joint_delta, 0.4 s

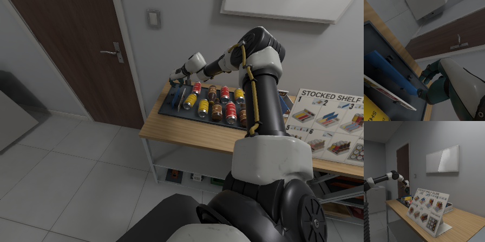R joints -48 132 70 26 22 64, 635 -498 102, 26 -33 -91, 79 61 1, 17, tips 15 31 124, 24 63 125, 6 63 125, -10 40 66, -22 39 59. Torso joints 278. Base. Head -40 43. Camera 99 -59 516, 50 -47 -73, -64 -77 6

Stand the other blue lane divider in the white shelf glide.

R480504512571484432501t500500500m500501500r500500500l500500500 B500500500 E501500
